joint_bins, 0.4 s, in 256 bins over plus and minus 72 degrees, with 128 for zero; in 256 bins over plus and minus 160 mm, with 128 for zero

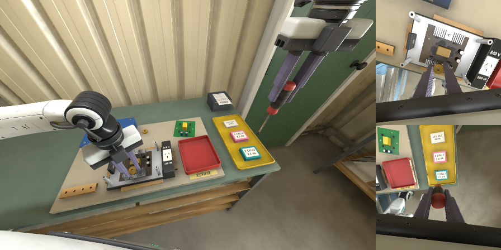R joints 118 35 -93 82 -69 106 -136, 485 -202 309, 0 0 -100, 8 -100 0, 29. L joints 81 63 -82 136 -93 93 118, 318 229 85, 0 0 -100, 72 -70 0, 26. Torso joints 378. Base. Head 8 45. Camera 151 11 499, 70 10 -71, 14 -99 0

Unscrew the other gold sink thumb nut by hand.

128 128 128 128 128 128 128 0 126 128 131 128 128 129 186 73 128 128 128 128 128 128
